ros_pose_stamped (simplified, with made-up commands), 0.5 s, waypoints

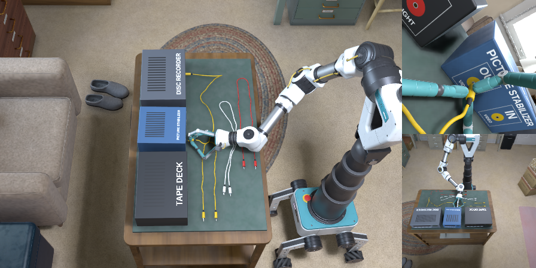R 701 -202 39, 92 -22 -32, -4 -88 48, 8, tips 0 -7 164, 13 5 165, -9 3 166. Base. Camera 778 775 1785, -7 -50 -86, -99 11 2
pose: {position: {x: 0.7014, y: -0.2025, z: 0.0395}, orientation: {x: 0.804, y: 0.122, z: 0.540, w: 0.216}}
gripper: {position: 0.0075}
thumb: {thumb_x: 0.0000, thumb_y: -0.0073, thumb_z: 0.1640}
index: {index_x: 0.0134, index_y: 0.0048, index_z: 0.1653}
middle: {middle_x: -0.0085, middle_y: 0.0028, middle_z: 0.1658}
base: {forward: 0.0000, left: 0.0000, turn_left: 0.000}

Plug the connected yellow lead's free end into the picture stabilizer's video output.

pose: {position: {x: 0.7008, y: -0.2037, z: 0.0391}, orientation: {x: 0.805, y: 0.122, z: 0.539, w: 0.217}}
gripper: {position: 0.0000}
thumb: {thumb_x: 0.0000, thumb_y: -0.0065, thumb_z: 0.1641}
index: {index_x: 0.0084, index_y: 0.0027, index_z: 0.1636}
middle: {middle_x: -0.0038, middle_y: 0.0002, middle_z: 0.1630}
base: {forward: -0.0001, left: 0.0001, turn_left: 0.000}
